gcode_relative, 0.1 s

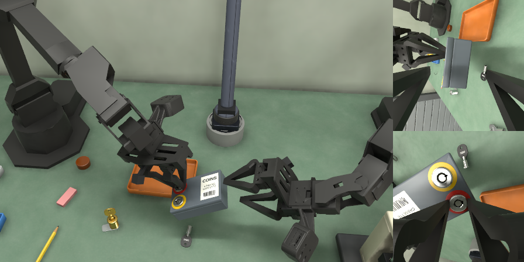R 267 -88 126, -3 45 -89, -40 -82 -41, 21. L 296 24 148, -23 -85 -47, -8 50 -86, 66. Camera 661 -17 654, -71 -6 -70, -9 100 0

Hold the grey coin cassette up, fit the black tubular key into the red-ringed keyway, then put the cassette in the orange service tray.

T1 G91 G1 X-0.6 Y-0.4 Z-0.1 A0.0 B0.0 C0.0 S16.3
T2 G91 G1 X-0.7 Y-2.8 Z-2.2 A-0.1 B-0.1 C0.2 S66.0
